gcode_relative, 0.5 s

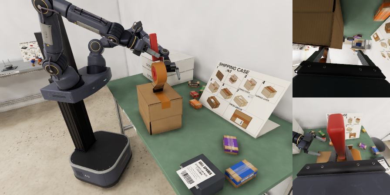R 637 -94 399, 73 39 -57, 57 -81 18, 22. L 662 72 205, 37 -81 -45, 90 43 -4, 110. Base. Camera 901 -898 621, -34 81 -48, 93 35 -9

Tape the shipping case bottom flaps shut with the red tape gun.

T1 G91 G1 X-37.6 Y52.1 Z-3.8 A-7.4 B-5.4 C0.4 S0.4
T2 G91 G1 X0.0 Y0.0 Z0.0 A0.0 B0.0 C0.0 S110.0
